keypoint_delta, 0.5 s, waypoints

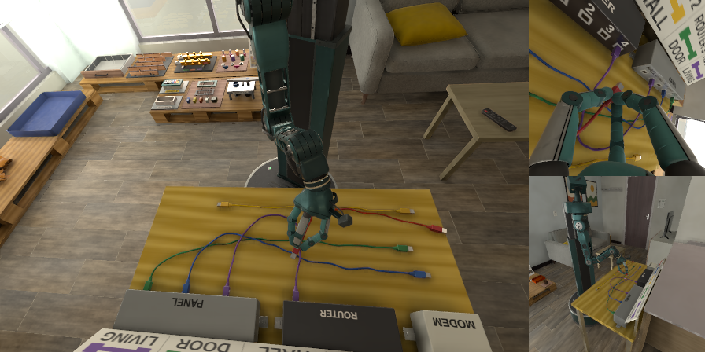R 25 592 200, -39 69 -62, -91 -37 16, 4, tips 0 -16 151, 0 0 149, -12 7 151. Base. Camera 684, -8 82 57, 100 10 0

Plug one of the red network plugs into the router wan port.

R601524462562489474571492459t500511494i499499500m513488491 B500500500
